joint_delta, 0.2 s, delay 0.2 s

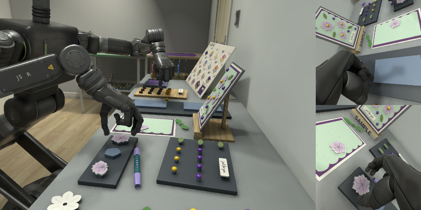R joints 65 63 -48 116 68 -71 21, 506 -256 50, 0 0 -100, 90 43 0, 58, tips 15 10 125, 24 84 125, 6 83 126, -10 40 66, -22 39 59. L joints 86 48 -65 109 80 -70 10, 514 126 93, 0 0 -100, -66 75 0, 0, tips 21 -44 80, 17 -48 124, 7 -44 74, -10 -40 66, -22 -39 60. Torso joints 179. Base. Camera 763 -785 325, -26 91 -32, 96 28 3

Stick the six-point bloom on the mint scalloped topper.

R512481516391713494112501t500500500i500500500m500500500r500500500l500500500 Lt500500500i500501500m500500500r500501501l500500500 B500500500
